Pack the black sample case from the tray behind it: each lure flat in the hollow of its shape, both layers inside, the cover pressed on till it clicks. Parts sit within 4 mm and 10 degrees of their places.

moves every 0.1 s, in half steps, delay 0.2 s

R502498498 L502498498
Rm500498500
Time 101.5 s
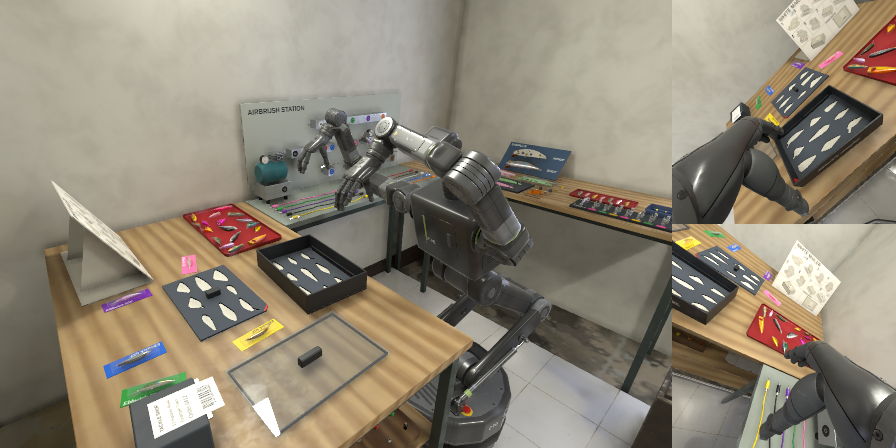C524 R480597612500600500413500452096t515488623i521606624m504606625r487607622l472604602e530615648 L515592502500600500587500549096t515512623i521394624m504394625r487393622l472396602e579558447

Ri498500500m500481499r500489501l500498501
R504496501i496500500m500456485r500458494l502476507 L504498501
Ri495500500m502446462r502437467l506446496
Rm502460457r503451448l507440468
Ri498500500m502484470l505463455
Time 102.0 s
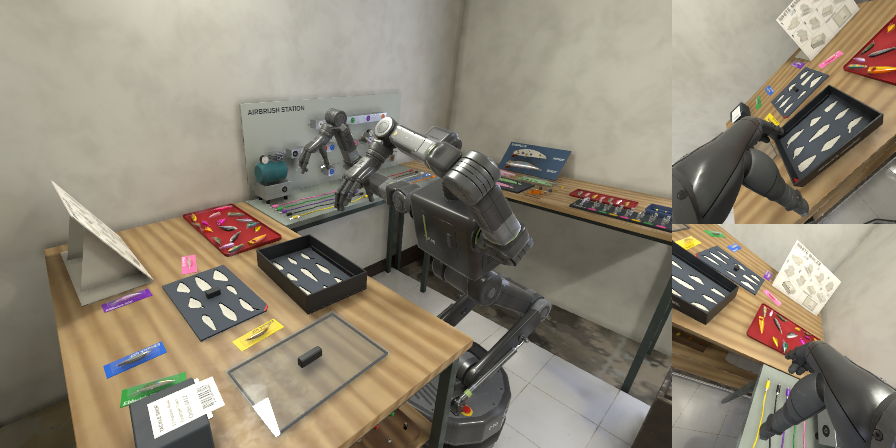C524 R480597612500600500413500452080t515488623i517606624m504560608r488561612l474575609e530615648 L515592502500600500587500549096t515512623i521394624m504394625r487393622l472396602e579558448

Rl501490466
Rm500499494l500500486
R502498498i500499500m500500496r500501495l500501494
Rt500506501i500494501m500500497 L515500484
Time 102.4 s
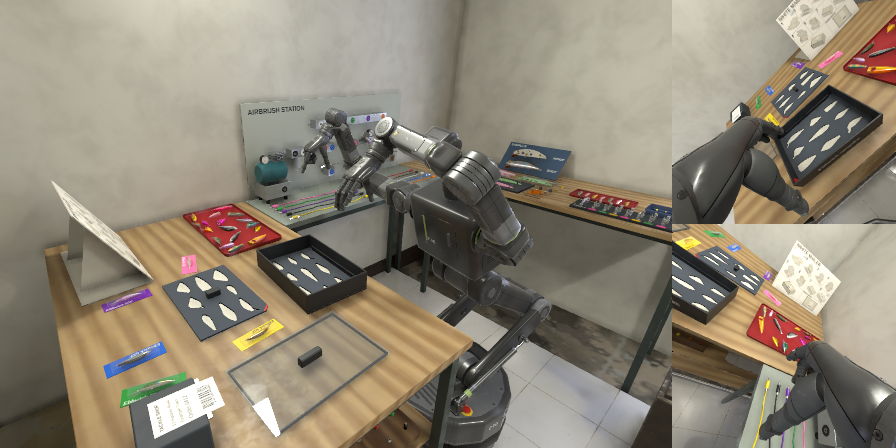C524 R480597612500600500413500452072t515488623i515605624m506544577r490540571l478538563e530615648 L515592502500600500587500549096t515512623i521394624m504394625r487393622l472396602e579558448

Rt500511501i500489501 L530502462
Rt500512501i500486501r500500499 L550504437500498500500
Rt500513500i500486500 L566504417
Rt500512500i500487500 L573506408500496500500e569516420
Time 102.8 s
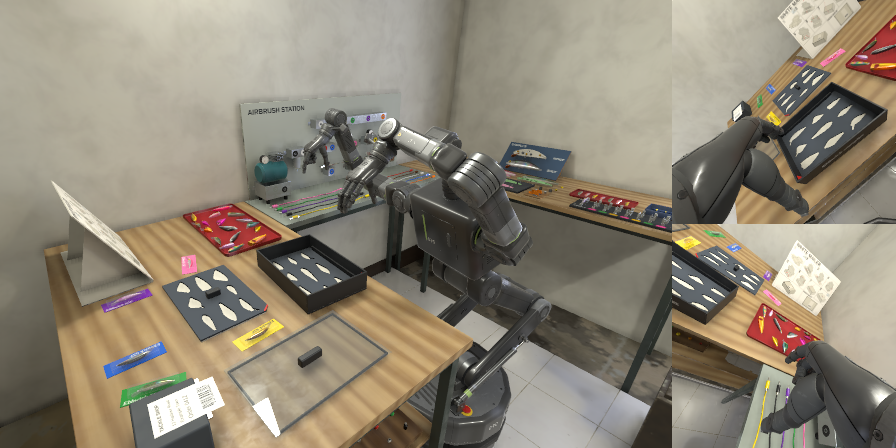C524 R480597612500600500413500452053t515500624i515591625m506544575r490541566l479539560e530615648 L522593494500600500587500549096t515512623i521394624m504394625r487393622l472396602e583559441

Rt500513500i500487500 L573508406500496500500e575520423
Rt500513500i500488500 L573508408500496500500e576526427
Rt500511500i500488500 L573508408500496500500e578534429
Rt500509500i500495500 L573508408500496500500e583540436
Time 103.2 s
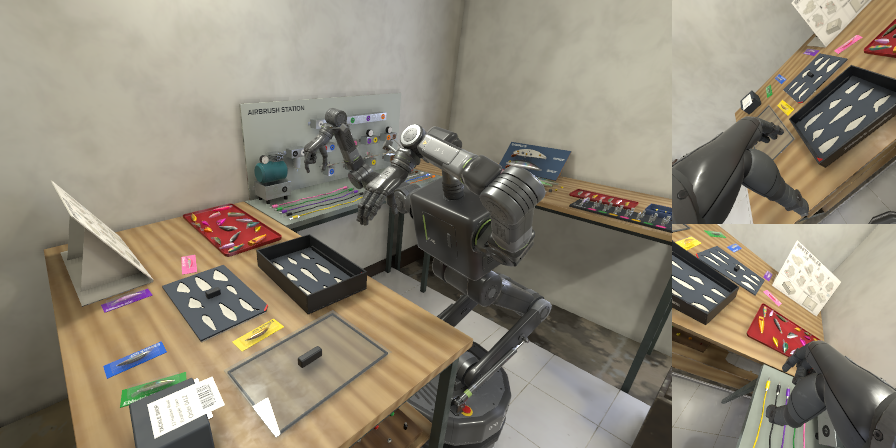C524 R480597612500600500413500452029t515516624i516575625m506544575r490540566l479539560e530615648 L536595475499600500586500551096t515512623i521394624m504394625r487393622l472396602e598563424

Rt500508500i500496500 L571506408500496498500e584544442
Rt500503499i500494499m500500499l500500499 L571506408498494498500e587546449
Rt501513497i502482496m500500497r500500497l501501498 L573506406498494500500
Rt500499500i499500500m500500501r500499500l501500500 L575508409500494500500
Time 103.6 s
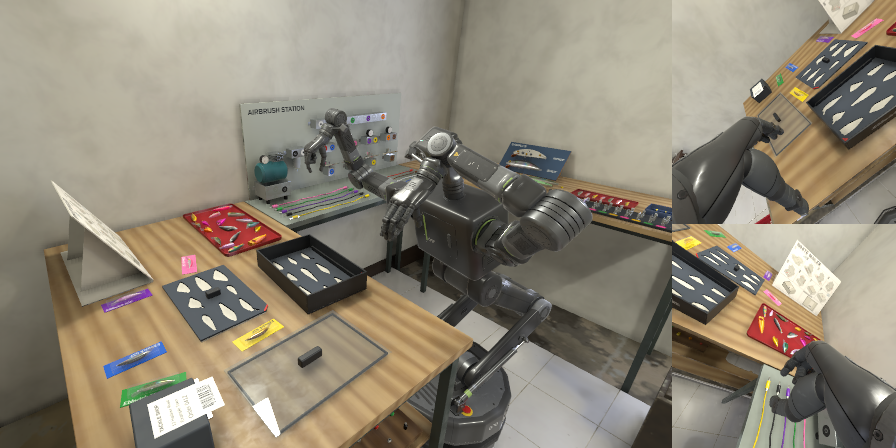C524 R480597612500600500413500452016t515524624i516567625m506544574r490540566l478539559e530615648 L549597457500600500584500554096t515512623i521394624m504394625r487393622l472396602e615572412

Rt500510498i500494498m500500499r500500499l500500499 L573508408
Rt499496502i498509502m500500502r500500501l500500501 L573508408500496498500
L573508406498494500500
Rm500500501 L573508408498494500500
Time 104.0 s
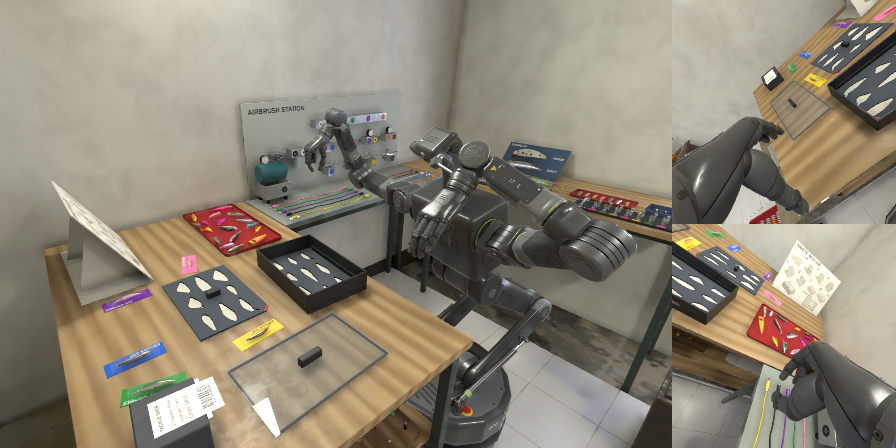C524 R480597612500600500413500452010t515529624i515564625m506544574r490540565l479539559e530615648 L564599438500600501582500557096t515512623i521394624m504394625r487393622l472396602e633585404

Rt500498500 L571508408500494500500
L571508408
L571508408500496500500
L573508408498496500500
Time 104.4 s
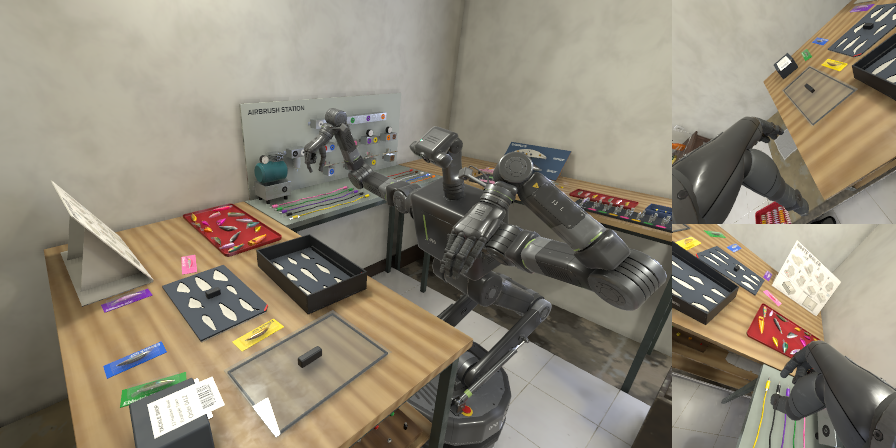C524 R480597612500600500413500452016t515526624i515568625m506544575r490540566l479539559e530615648 L576601422499600501580500559096t515512623i521394624m504394625r487393622l472396602e649600403

L573508406498496500500
L572508406498496500500
L571508408500496500500
L565508419
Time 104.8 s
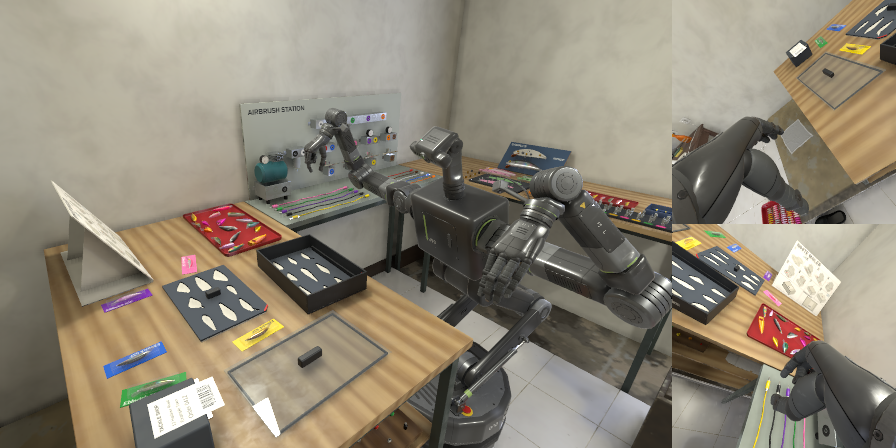C524 R480597612500600500413500452016t515525624i515568625m506544575r490540566l479539559e530615648 L590602404499600500579500561096t515512623i521394624m504394625r487393622l472396602e661611406

L553506435
L533502457498498500500
hold
L503498496
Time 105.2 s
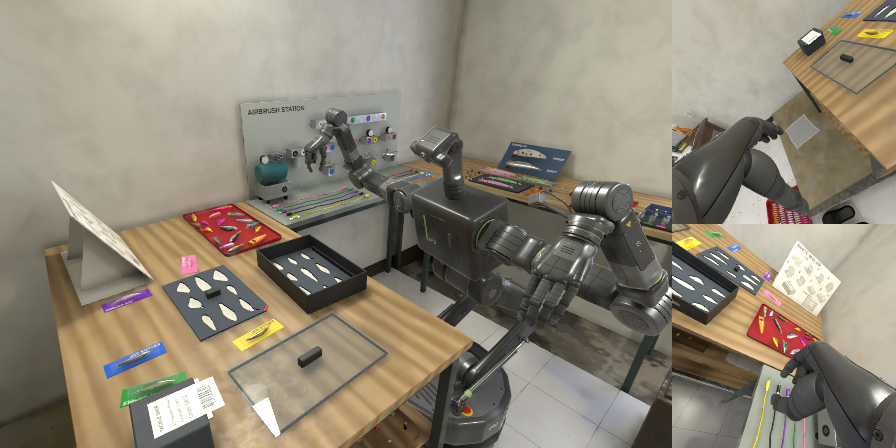C524 R480597612500600500413500452016t515525624i515568625m506544575r490540566l479539559e530615648 L601604390499600501578500563096t515512623i521394624m504394625r487393622l472396602e667617409

hold
hold
hold
hold
hold
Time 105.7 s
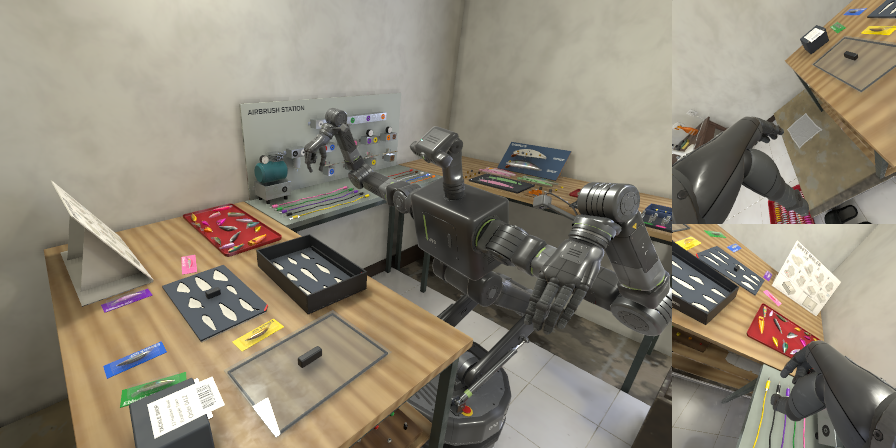C524 R480597612500600500413500452016t515525624i515568625m506544575r490540566l479539559e530615648 L601604389499600500578500563096t515512623i521394624m504394625r487393622l472396602e667617409

R502496500
hold
L502496500
hold
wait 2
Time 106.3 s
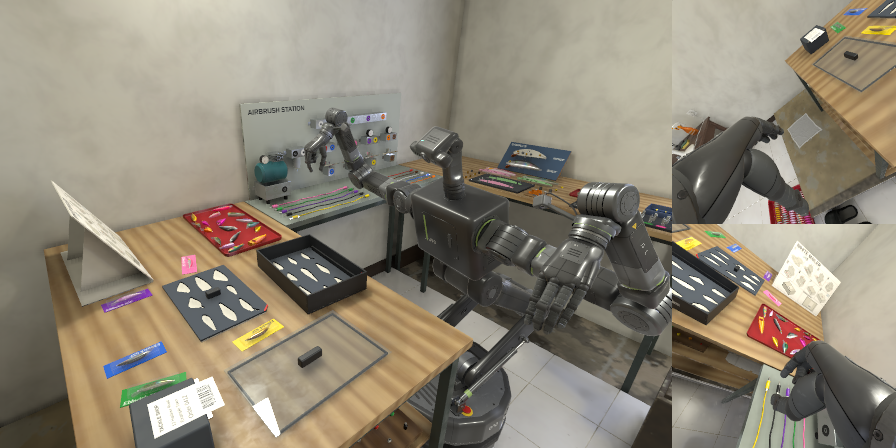C524 R480597612500600500413500452016t515525624i515568625m506544575r490540566l479539559e530615648 L601604389499600500578500563096t515512623i521394624m504394625r487393622l472396602e667617409

R502488500e504490503 L502488502e504486503
R506472503500500502500e509474506 L504472503e513468508
R508452503e515454508 L506454503e522446512
R508444503500500502500e519440511 L506444503498500502500e522434514
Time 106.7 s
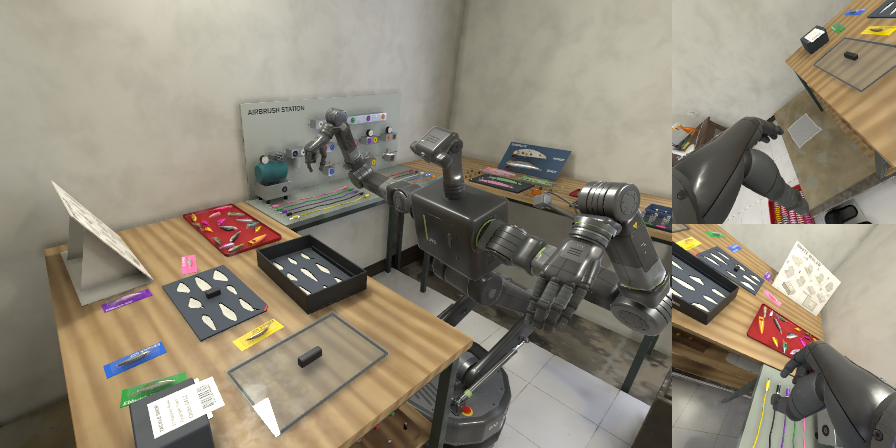C524 R480596612500600500413500452016t515525624i515568625m506544575r490540566l479539559e531613648 L601602390499600500578500563096t515512623i521394624m504394625r487393622l472396602e668614409

R504436503e520428511 L504436503e517430509
R500442500e519432511 L502442500e513434508
R498450498e517440509 L498450498e511442506
R496456497e517448509 L498458498e511448506
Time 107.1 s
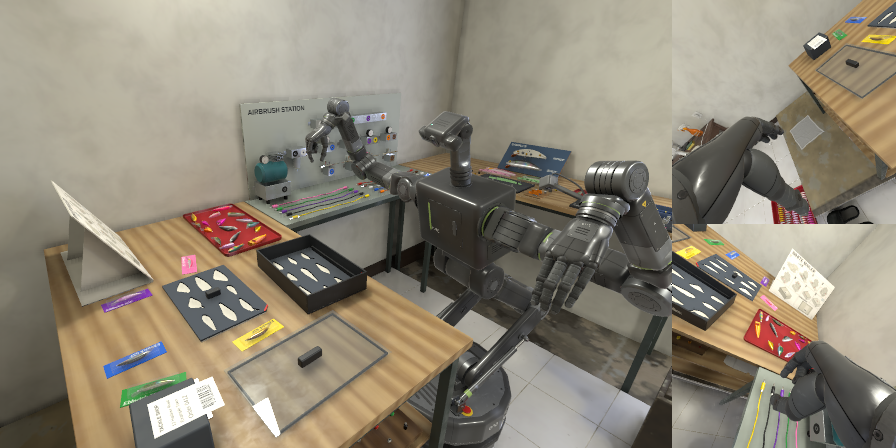C524 R481584612499600500413499452016t515525624i515568625m506544575r490540566l479539559e535599650 L602590390499600499578502563096t515512623i521394624m504394625r487393622l472396602e671601411

R498458500e517448509 L498458500e509448506
R498456500e517446509 L498458500e511446506
R498454500e519442509 L498454498e509444506
R496456497e519438509 L496456497502500498500e507444505
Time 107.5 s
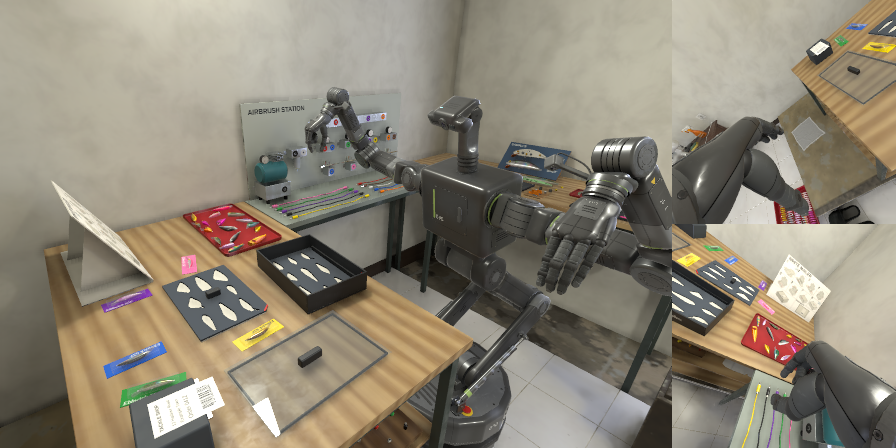C524 R481574612499600500413499452016t515525624i515568625m506544575r490540566l479539559e538588652 L602581390499600499578502563096t515512623i521394624m504394625r487393622l472396602e673590412

R496458497500500500500e517442509 L494460497e509444506
R494468497e513452508 L494470497e519446511
R494484497500500498500 L496484497e513466508
R496496497 Le505488505
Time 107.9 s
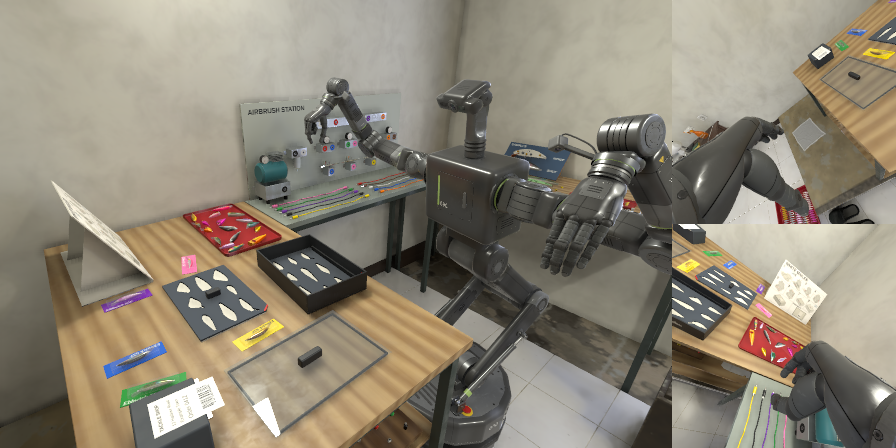C524 R481566612499600500413499452016t515525624i515568625m506544574r490540566l479539559e541576654 L601573390499600500578500563096t515512623i521394624m504394625r487393622l472396602e675579413

hold
hold
hold
hold
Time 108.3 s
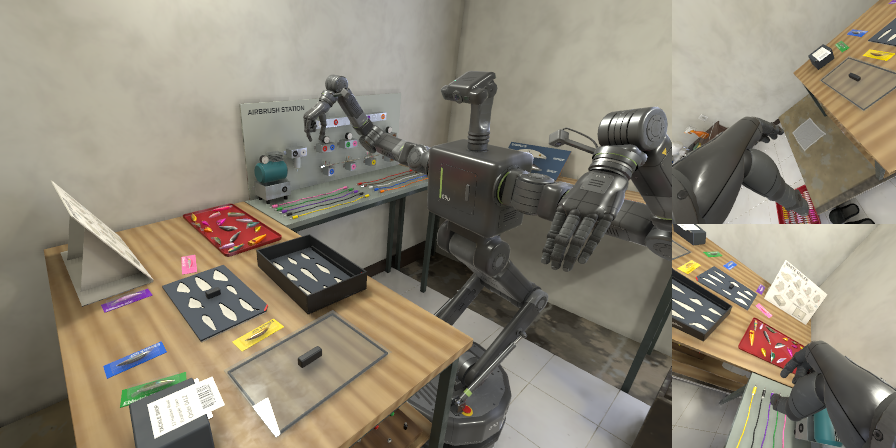C524 R480566612500600500413500452016t515525624i515568625m506544574r490540566l479539559e542575654 L601572390499600500578500563096t515512623i521394624m504394625r487393622l472396602e676577414

hold
B504494500
B511484500
B519474501
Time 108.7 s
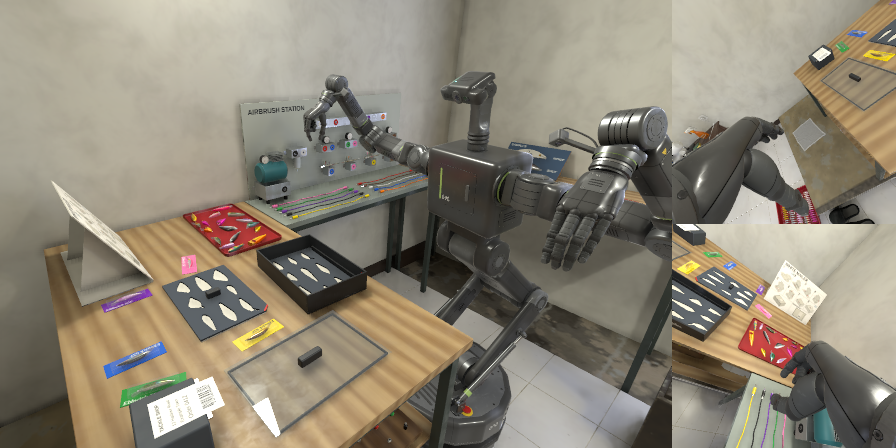C524 R480565612500600500413500452016t515525624i515568625m506544574r490540566l479539559e541575654 L601572390499600500578501563096t515512623i521394624m504394625r487393622l472396602e675577414

B526464501
B532456501
B535452500
L500498500 B536450500
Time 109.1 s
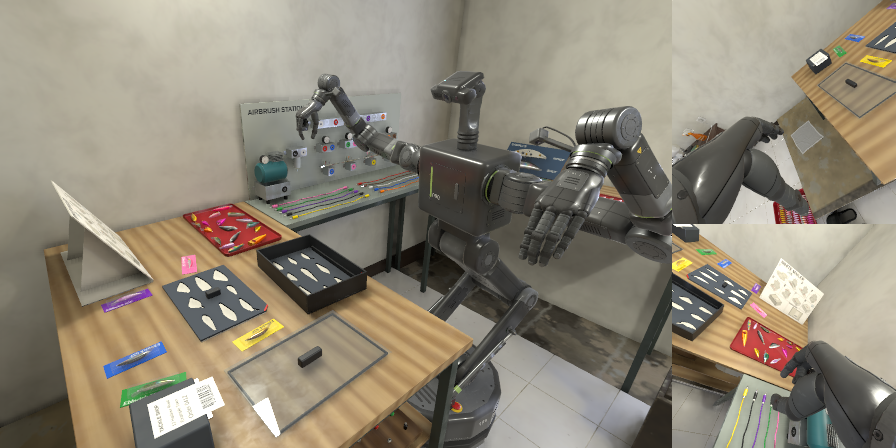C524 R466565618500600500413500451016t515525624i515568625m506544574r490540566l479539559e524575662 L588572396499600500578500563096t515512623i521394624m504394625r487393622l472396602e658577422

B535451501
B533454501
B529459501
B523467500
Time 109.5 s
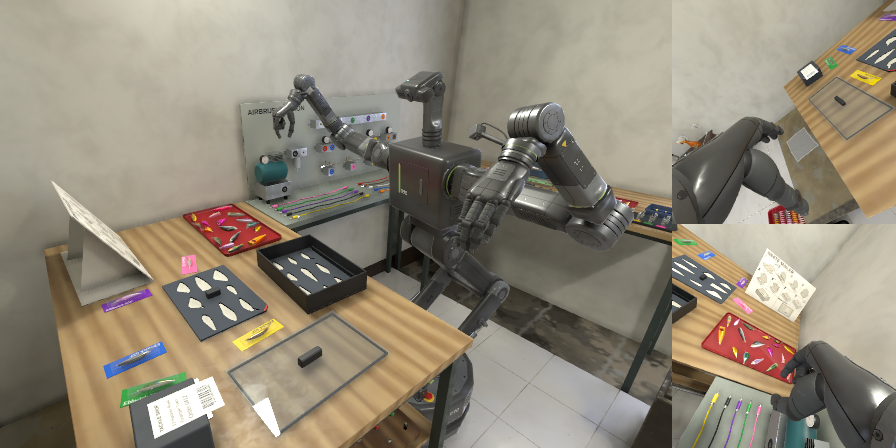C524 R442565629500600500413500451016t515525624i515568625m506544574r490540566l479539559e500575673 L563572408499600500577500563096t515512623i521394624m504394625r487393622l472396602e636577433

B517476500
B509488500
hold
hold
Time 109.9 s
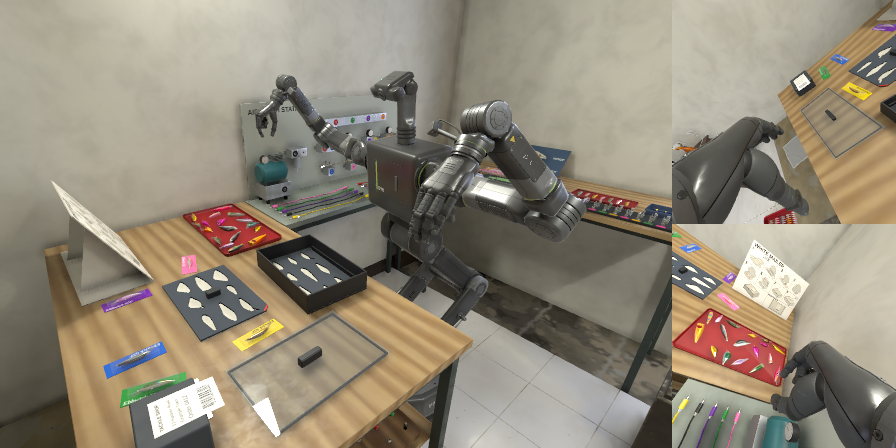C524 R426566637501600500413500451016t515525624i515568625m506544574r490540566l479539559e488575679 L548572415500600500577500563096t515512623i521394624m504394625r487393622l472396602e624577439

L506500499500500500500
L495498503
R491504503
hold
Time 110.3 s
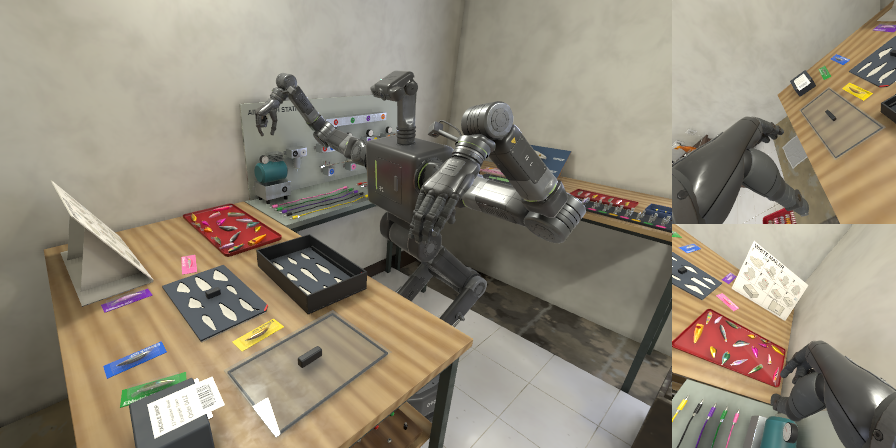C524 R428565636500600500413500451016t515525624i515568625m506544574r490540566l479539559e489575678 L550572414499600500577500563096t515512623i521394624m504394625r487393622l472396602e624577439

hold
hold
hold
hold
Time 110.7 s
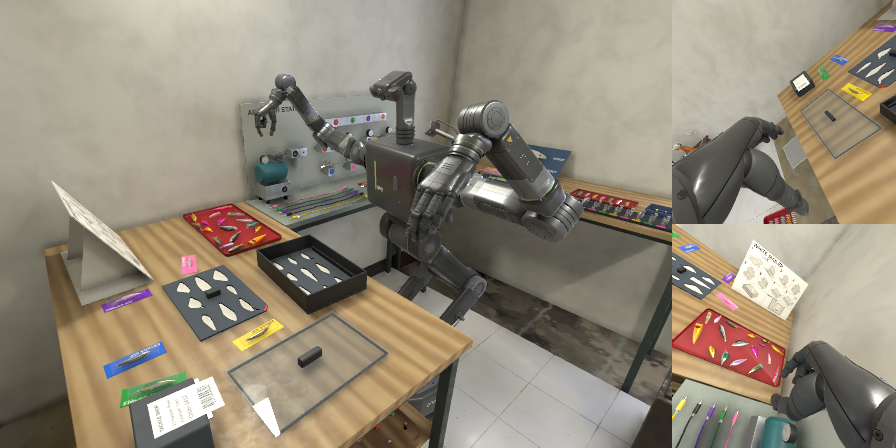C524 R427565636500600500413500451016t515525624i515568625m506544574r490540566l479539559e488575678 L549572415500600500577500563096t515512623i521394624m504394625r487393622l472396602e624577439

hold
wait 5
R496500497
hold
hold
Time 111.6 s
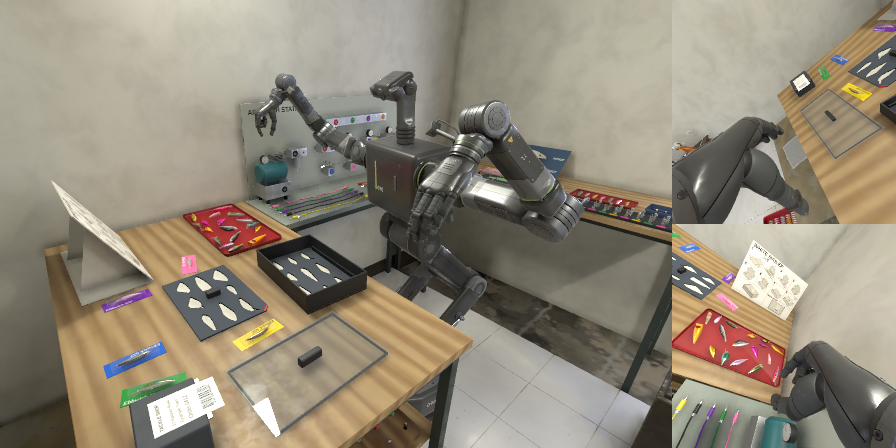C524 R427565636500600500413500451016t515525624i515568625m506544574r490540566l479539559e488575678 L549572414500600500577500563096t515512623i521394624m504394625r487393622l472396602e624577439

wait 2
R498500500
R496502499500502500500
R494508497498504498500
R491512494498504498500
R489518494497506495500
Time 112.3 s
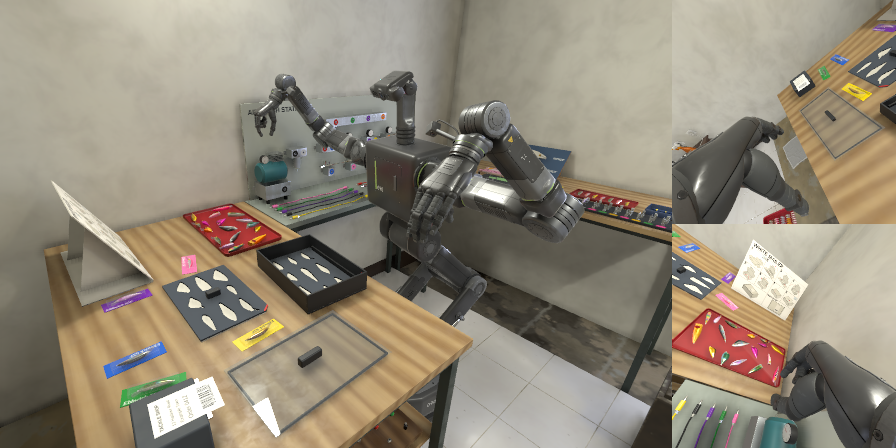C524 R427566636500600500412500452016t515525624i515568625m506544574r490540566l479539559e488575678 L549572414500600500577500563096t515512623i521394624m504394625r487393622l472396602e624577439

R487522492497508495500
R483526489497510493500
R482530487497510493500
R480534485495512493500
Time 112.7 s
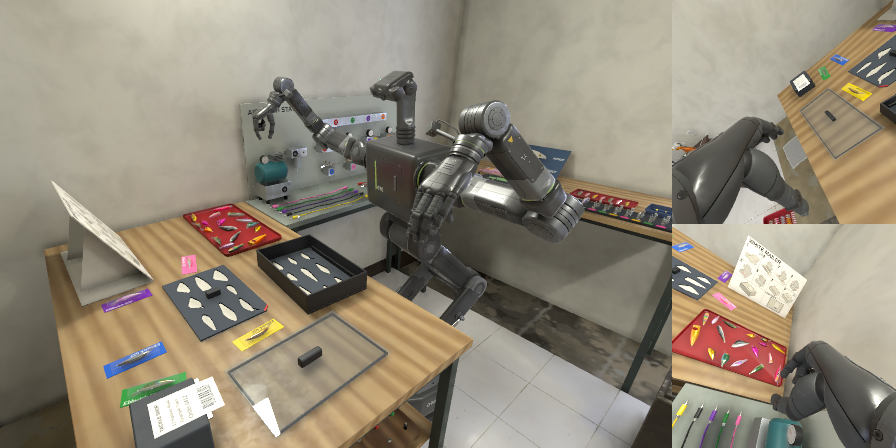C524 R424570634504600497410502457016t515525624i515568625m506544574r490540566l479539559e488577678 L549572414500600500577500563096t515512623i521394624m504394625r487393622l472396602e624577439

R478538482495512493500e489520494 Le498500500
R475542478495512493500e487520492
R474544472495514493500e481520491
R473550465495514491500e483518491
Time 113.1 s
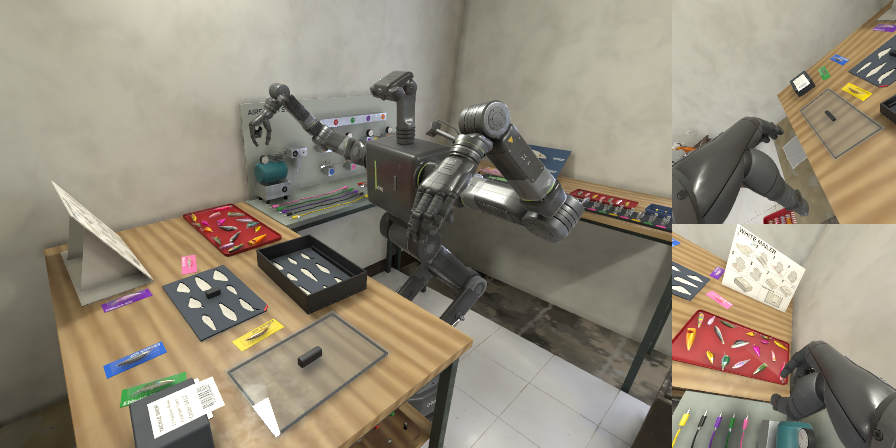C524 R421578631508599493407505464016t515525624i515568625m506544574r490540566l479539559e486580677 L549572414500600500577500563096t515512623i521394624m504394625r487393622l472396602e624577439

R475548464497512493500e483516489
R474548459497512493500e480512487
R475550454497512493500e478510484
R478548450497512493500e480510485
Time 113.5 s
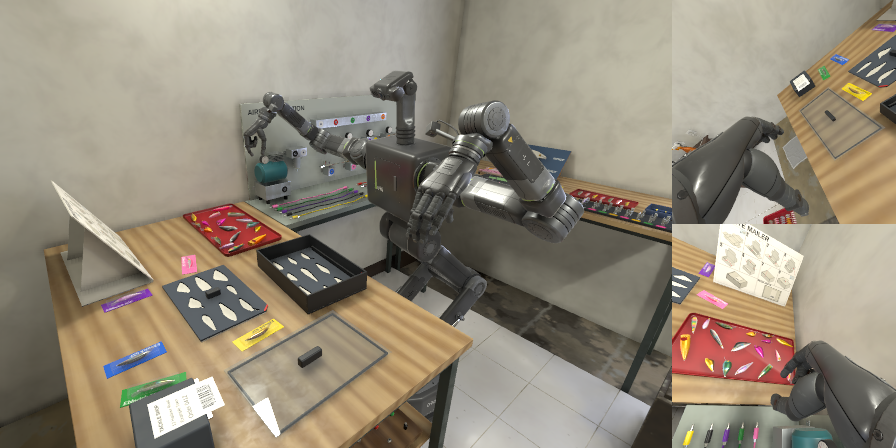C524 R416586625512599490405509471016t515525624i515568625m506544574r490540566l479539559e483583675 L549572414500600500577500563096t515512623i521394624m504394625r487393622l472396602e624578439

R480550446499512496500e480508485
R480548444501512496500e478506482
R483546443500510498500e477506480
R485542443500510498500e475502478
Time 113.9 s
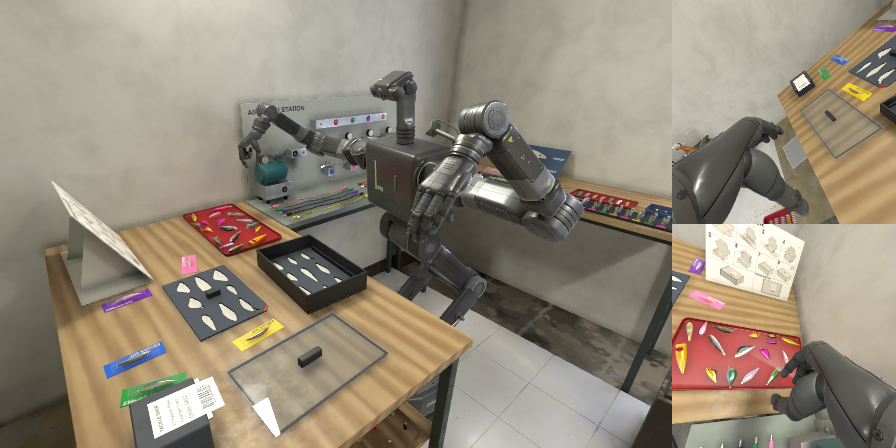C524 R412596615515598488403512479016t515525624i515568625m506544574r490540566l479539559e478585671 L549572414500600500577500563096t515512623i521394624m504394625r487393622l472396602e624577439

R487542443502508498500e475494478
R489538444504508501500e479490480
R490536446504508503500e477488478
R492534448504506503500e481488481
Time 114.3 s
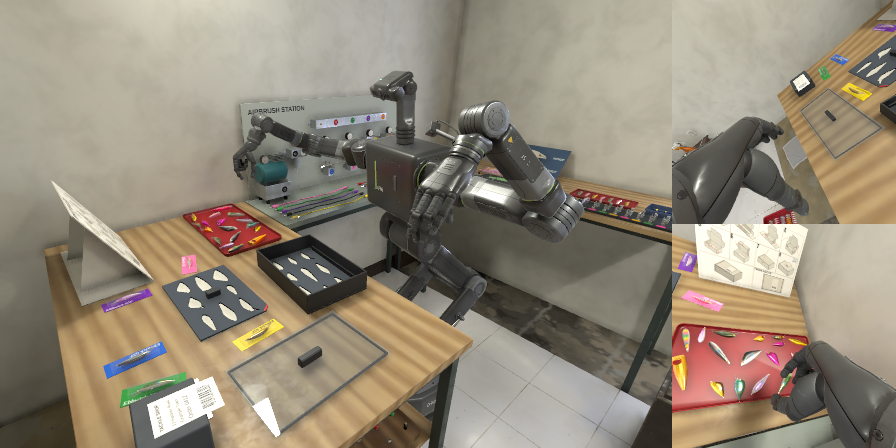C524 R409605603516598488402514486016t515525624i515568625m506544574r490540566l479539559e473584667 L549572414500600500577500563096t515512623i521394624m504394625r487393622l472396602e624577439

R493532452506506503500e479486478
R494528459505506505500e481482479
R495528465505506507500e485480481
R495524469505506507500e486478484
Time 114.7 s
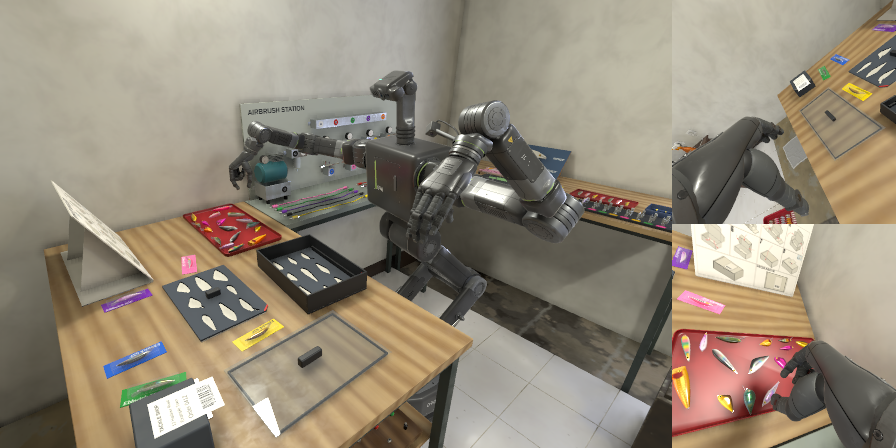C524 R407612593513599491401512491016t515525624i515568625m506544574r490540566l479539559e469581662 L549572414500600500577500563096t515512623i521394624m504394625r487393622l472396602e624577439

R496520473505506507500e488476486
R495520479505506507500e487476482
R497516483505504507500e492476489
R496514487505504507500e492478487
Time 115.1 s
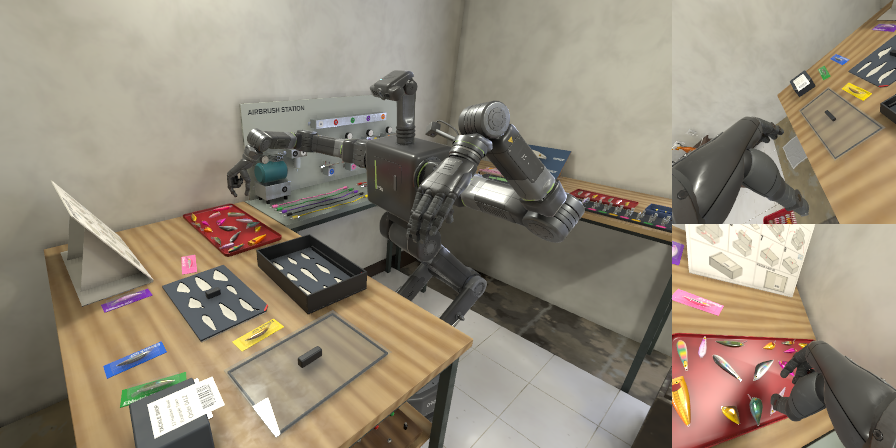C524 R406617587508599494400508495016t515525624i515568625m506544574r490540566l479539559e466577659 L549572414500600500577500563096t515512623i521394624m504394625r487393622l472396602e624578439

R497512491505504505500e493478491
R497508495505504505500e494478489
R496508499503504505500e497484495
R496506497503504505500e497486493
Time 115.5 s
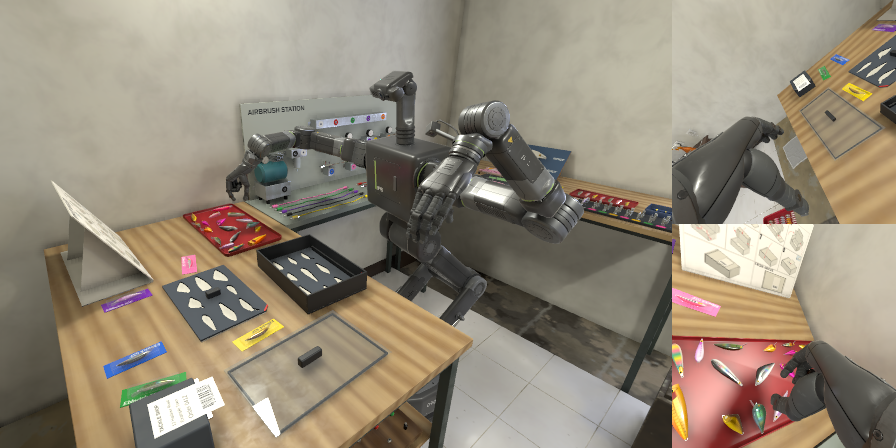C524 R405620585504600498400504499016t515525624i515568625m506544574r490540566l479539559e465572657 L549572414500600500577500563096t515512623i521394624m504394625r487393622l472396602e624578439

R496506499503502505500
R498504502503502505500e499488496 Le502500500
Re501488496
hold
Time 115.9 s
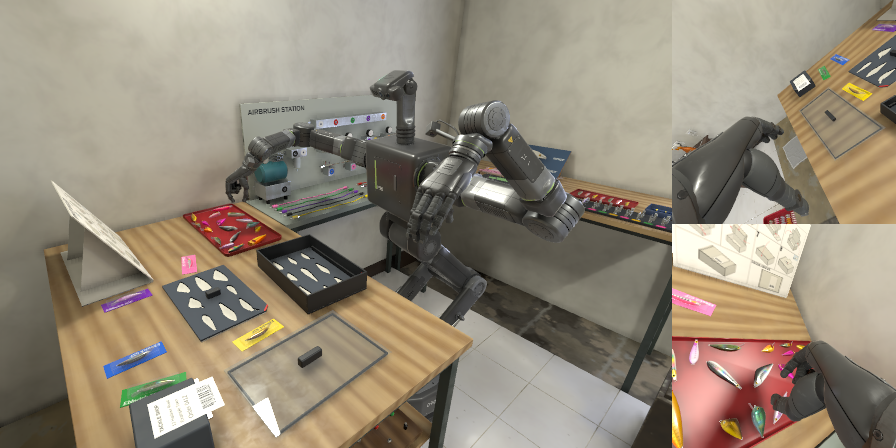C524 R404621585501600500400501500016t515525624i515568625m506544574r490540566l479539559e464570656 L549572414500600500577500563096t515512623i521394624m504394625r487393622l472396602e624577439

hold
hold
hold
hold
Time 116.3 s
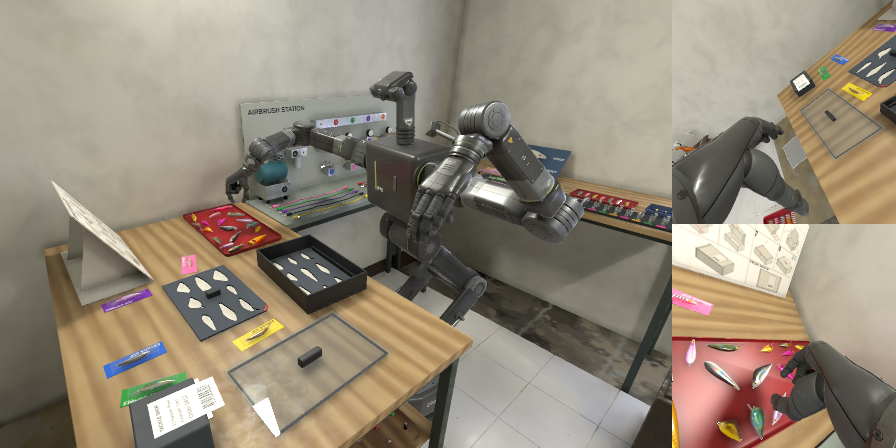C524 R404621585500600500400500501016t515525624i515568625m506544574r490540566l479539559e465569656 L549572414500600500577500563096t515512623i521394624m504394625r487393622l472396602e624578439

hold
R500500502
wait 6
R492498523500518500500t500498500i500502500
R483500544500536500500
R479502557500556500500
R477506557500566500500
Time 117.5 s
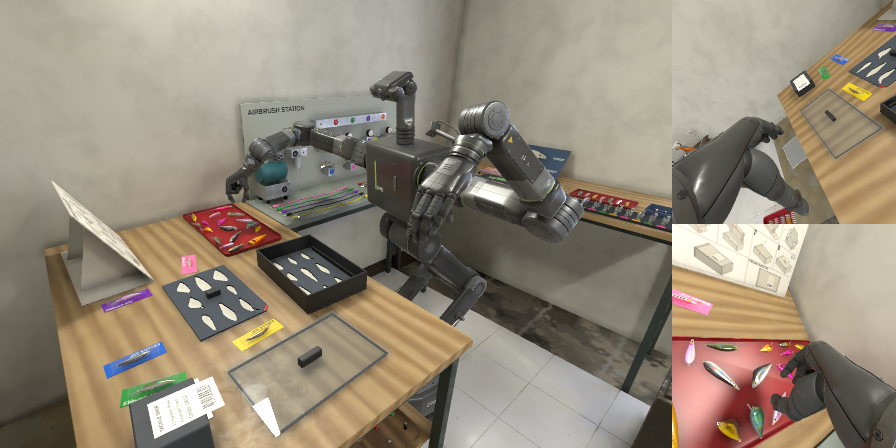C524 R403621589500600500401500512018t515524624i515570625m506544574r490540566l479539559e465569656 L549572414500600500577500563096t515512623i521394624m504394625r487393622l472396602e624578439

R479510553500572500500e486492475
R480512551500574500500
R480516548502576500500
R483520546502576500500
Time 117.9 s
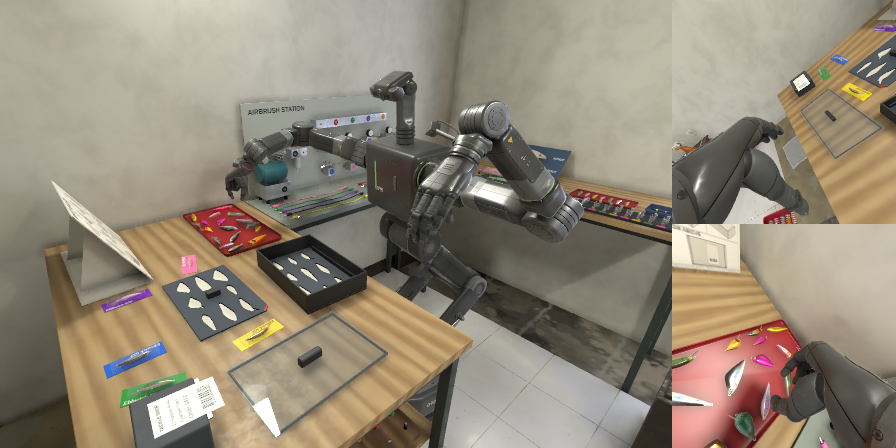C524 R399623598500600499414501551018t515524624i515570625m506544574r490540566l479539559e462568652 L549572414500600500577500563096t515512623i521394624m504394625r487393622l472396602e624578439

R483526542500574500500
R483532542500574500500e476510458
R486540540500572500500e477510456
R486546538502572500500
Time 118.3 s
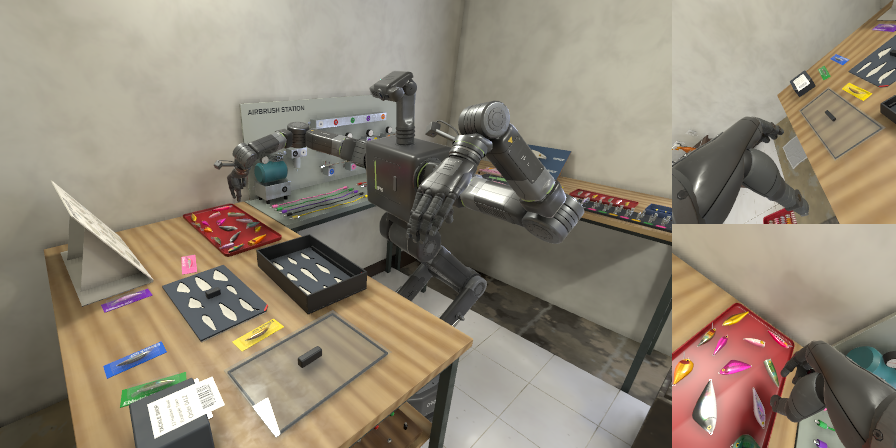C524 R395629608500600499457501590018t515524624i515570625m506544574r490540566l479539559e458570645 L549572414500600500577500563096t515512623i521394624m504394625r487393622l472396602e624578439

R489546533502560500500
R492544525500546500500
R496526515500524500500
R499510508500510500500
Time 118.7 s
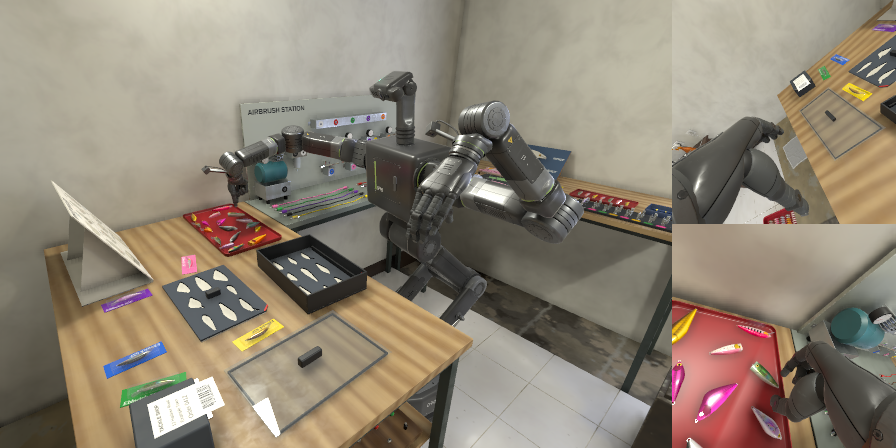C524 R393637614500600500494500600018t515524624i515570625m506544574r490540566l479539559e454574637 L549572414500600500577500563096t515512623i521394624m504394625r487393622l472396602e624578439

hold
hold
hold
R500498500
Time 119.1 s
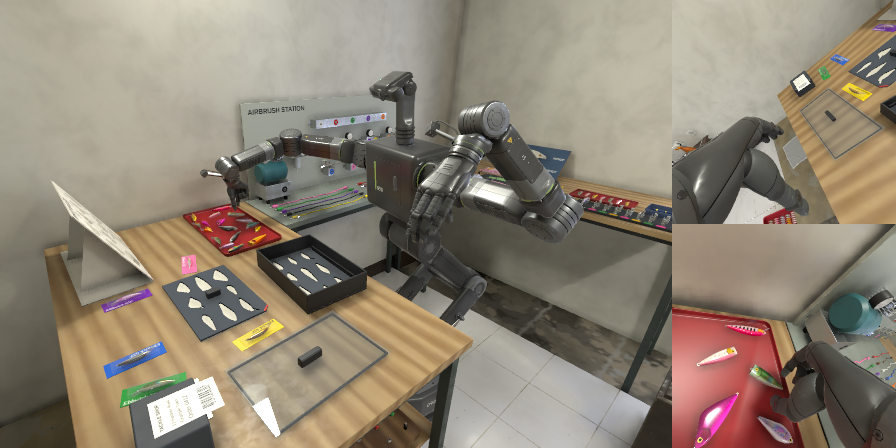C524 R393639616500600500502500600018t515524624i515570625m506544574r490540566l479539559e453575636 L549572414500600500577500563096t515512623i521394624m504394625r487393622l472396602e624578439

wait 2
R490508511
R479520519500502502500
R476530523500504502500
R479534519498504500500
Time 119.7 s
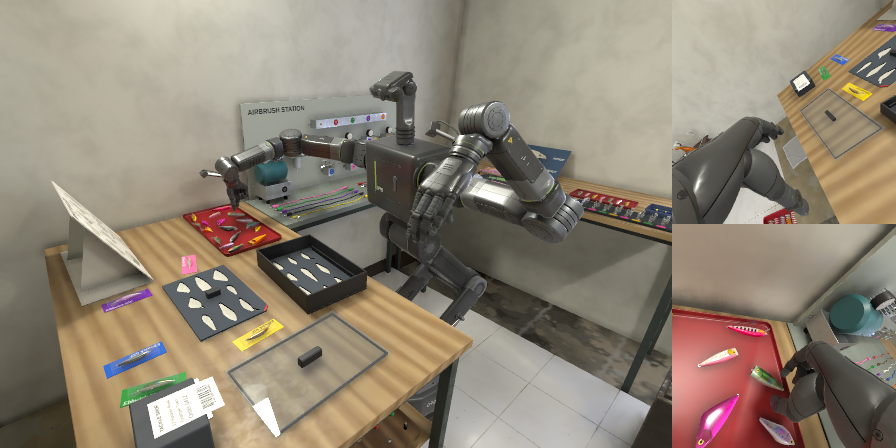C524 R390641617500600500502500600018t515524624i515570625m506544574r490540566l479539559e453576635 L549572414500600500577500563096t515512623i521394624m504394625r487393622l472396602e624578439

R488528512
R495522505500502500500
R500512502
hold
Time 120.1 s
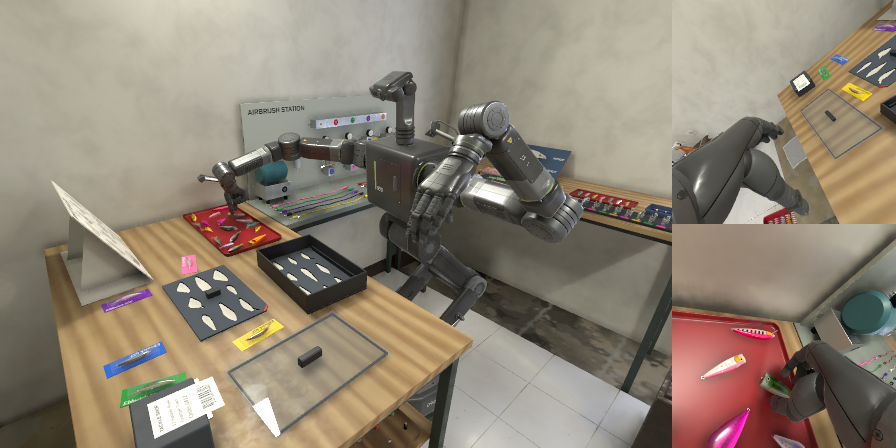C524 R387647620500600499504501600018t515524624i515570625m506544574r490540566l479539559e452579633 L549572414500600500577500563096t515512623i521394624m504394625r487393622l472396602e624578439

hold
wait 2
R502502500
R502504500
R500506500
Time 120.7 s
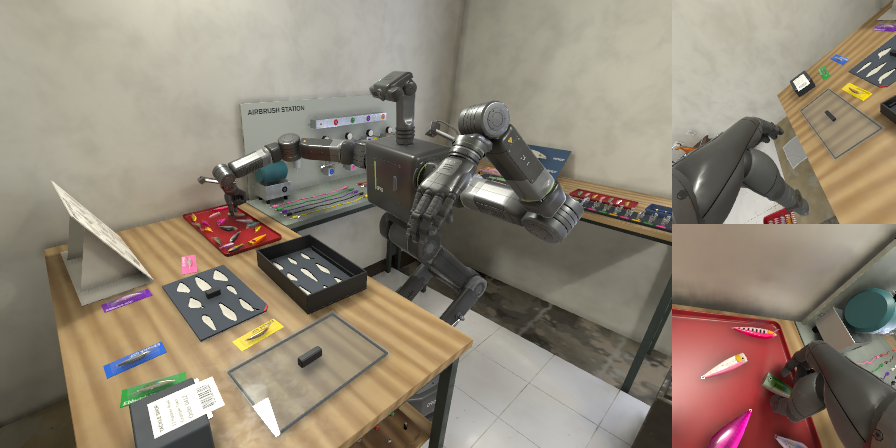C524 R388648620500600500504500600018t515524624i515570625m506544574r490540566l479539559e452580633 L549572414500600500577500563096t515512623i521394624m504394625r487393622l472396602e624578439

R500504500
R500504500
R502504502
R502506502
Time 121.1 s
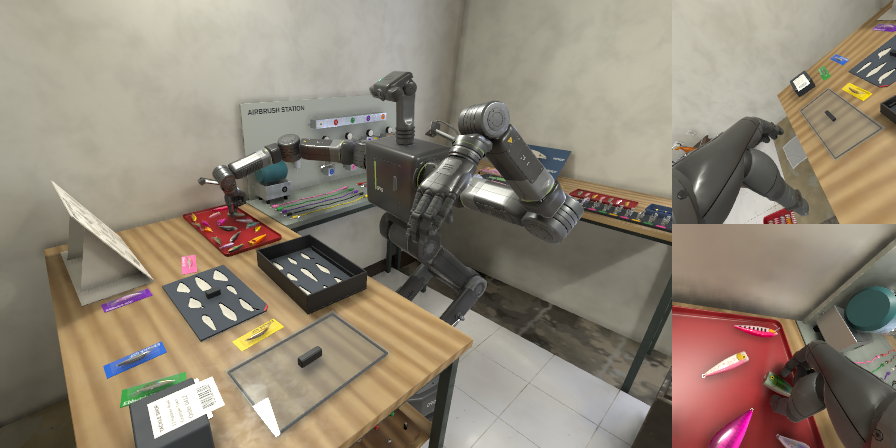C524 R388649620500600500504500600018t515524624i515570625m506544574r490540566l479539559e452581633 L549572414500600500577500563096t515512623i521394624m504394625r487393622l472396602e624578439

R502506502
R500504500
R500498500
hold
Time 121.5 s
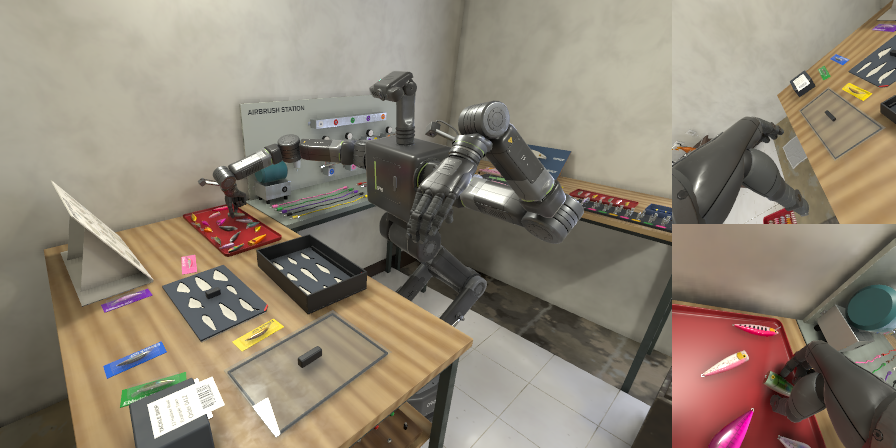C524 R388650620500600500505500600018t515524624i515570625m506544574r490540566l479539559e452581633 L549572414500600500577500563096t515512623i521394624m504394625r487393622l472396602e624578439

hold
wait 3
Rt500504500i500496500
Rt500505500i500495500
R500500502t500505500i500495500
